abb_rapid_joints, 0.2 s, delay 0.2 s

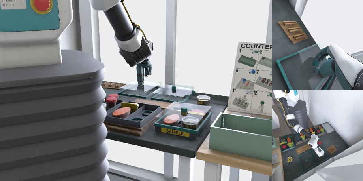R joints 25 32 59 25 -50 7, 530 -542 48, 0 0 -100, 93 -36 0, 14, tips 15 32 124, 23 62 125, 6 61 125, -10 40 62, -21 39 56. Torso joints 392. Base. Camera -807 33 439, 89 -36 -28, -38 -92 -2
MoveAbsJ [25.4,32.2,58.6,25.0,-50.3,6.8], vmax, fine, tool0;
g_MoveTo 14.1;
Set_thumb [15.0,32.3,123.5];
Set_index [23.3,61.5,125.0];
Set_middle [5.6,61.3,124.5];
Set_ring [-10.0,40.3,62.4];
Set_little [-20.9,38.9,56.2];
Set_torso [391.5];
Set_base [0.0,0.0,0.0];

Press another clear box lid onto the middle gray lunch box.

MoveAbsJ [23.7,34.5,65.6,25.6,-55.4,9.5], vmax, fine, tool0;
g_MoveTo 0.6;
Set_thumb [16.1,47.0,119.6];
Set_index [22.4,52.6,122.1];
Set_middle [5.7,54.4,121.6];
Set_ring [-9.9,40.3,58.4];
Set_little [-20.7,38.9,53.4];
Set_base [0.0,0.1,0.0];
